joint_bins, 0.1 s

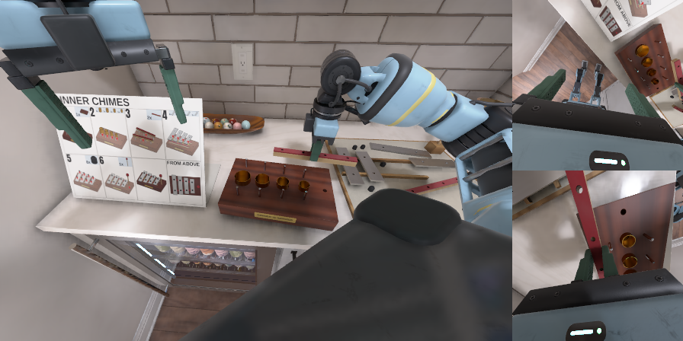R joints 105 73 -67 118 -85 105 -2, 407 -376 129, 0 0 -100, -73 68 0, 17. L joints 147 9 -88 80 122 -102 75, 432 -6 318, 0 0 -100, 0 -100 0, 110. Torso joints 439. Base. Camera 166 -42 439, 61 -36 -71, -51 -86 0

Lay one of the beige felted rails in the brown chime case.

133 112 124 121 127 130 139 25 128 128 128 128 128 128 128 255 128 128 128 128
